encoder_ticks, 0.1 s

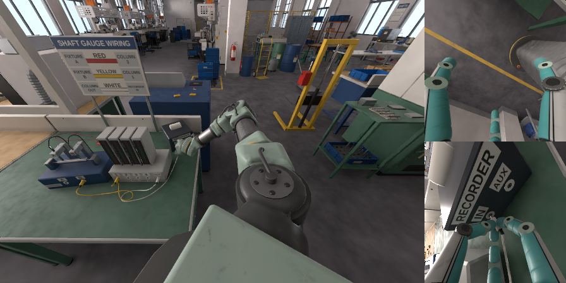R joints 79 66 -121 92 21 -50 -55, 572 -538 51, 70 -34 -62, -56 28 -78, 5, tips 0 -7 144, 11 4 146, -12 5 146. L joints 125 65 -103 112 -115 127 -87, 399 354 359, 0 0 -100, 0 -100 0, 142, tips 0 82 147, 71 -41 147, -71 -41 147. Torso joints 457. Base. Head -60 40. Camera 68 -74 653, 38 -66 -64, -87 -50 0
2945,2794,673,3097,2292,1477,1424,5,0,-7,144,11,4,146,-12,5,146,3470,2788,873,3327,744,3493,1055,142,0,82,147,71,-41,147,-71,-41,147,457,0,0,2048,1366,2503

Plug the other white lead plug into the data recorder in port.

2947,2792,672,3088,2293,1485,1419,0,0,-7,144,5,3,143,-6,3,143,3469,2788,873,3326,744,3493,1055,142,0,82,147,71,-41,147,-71,-41,147,457,0,0,2048,1367,2503
